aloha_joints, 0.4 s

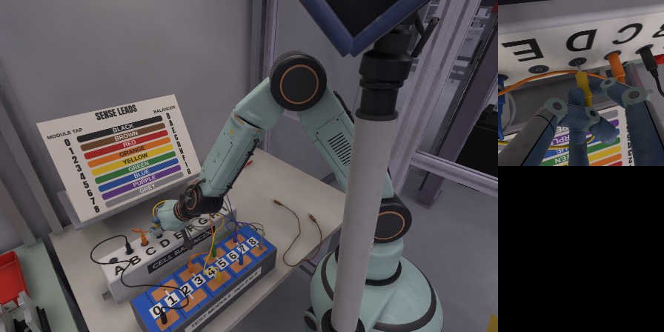R joints -45 26 121 -126 27 104, 443 360 139, 67 25 -70, 28 78 55, 19, tips 0 28 100, 13 11 147, 2 -7 133. Torso joints 279. Base. Camera -166 573 742, 61 -58 -54, -68 -73 3
[-0.791, 0.458, 2.108, -2.206, 0.472, 1.812, 0.13, 0.000, 0.028, 0.100, 0.013, 0.011, 0.147, 0.002, -0.007, 0.133, 0.279, 0.000, 0.000, 0.000]

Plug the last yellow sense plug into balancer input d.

[-0.788, 0.483, 2.107, -2.245, 0.485, 1.854, 0.00, 0.000, 0.028, 0.100, 0.002, 0.001, 0.140, 0.007, -0.001, 0.133, 0.279, 0.000, 0.000, 0.000]
